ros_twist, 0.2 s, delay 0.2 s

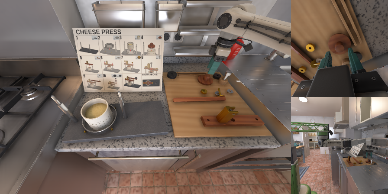R 905 -282 94, 0 0 -100, 83 -55 0, 46. Base. Head -14 48. Camera 519 176 410, 65 -16 -74, -24 -97 0

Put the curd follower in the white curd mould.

twist: {linear: {x: 0.006, y: -0.001, z: -0.032}, angular: {x: 0.00, y: 0.00, z: 0.00}}
gripper: {position: 0.046}
cmd_vel: {linear: {x: 0.000, y: 0.000}, angular: {z: 0.00}}
head: {pan: 0.00, tilt: 0.00}
